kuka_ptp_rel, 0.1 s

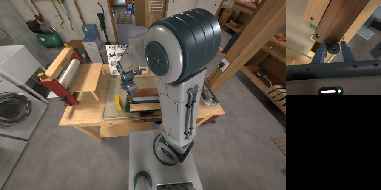R joints -41 13 -11 122 3 46 -99, 399 206 214, 0 0 -100, -79 -61 0, 37. Torso joints 599. Base. Camera -3 145 741, 59 -4 -81, -7 -100 0

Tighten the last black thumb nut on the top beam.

PTP_REL {A1 1.57, A2 -0.06, A3 1.76, A4 0.17, A5 -0.58, A6 -0.13, A7 -9.53}
